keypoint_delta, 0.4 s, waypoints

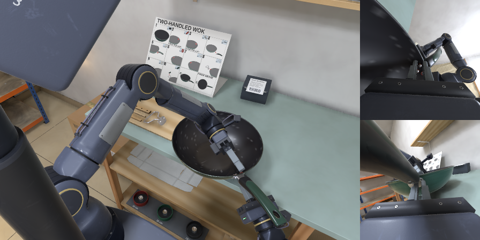R 203 681 468, -35 -28 89, 90 15 40, 7. L 196 659 501, 48 29 -83, -29 -84 -46, 14. Base. Camera 746, 0 67 74, 100 0 0

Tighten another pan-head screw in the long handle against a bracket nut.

R500500501504500501495499497 L501497492516511511486518501 B500500500
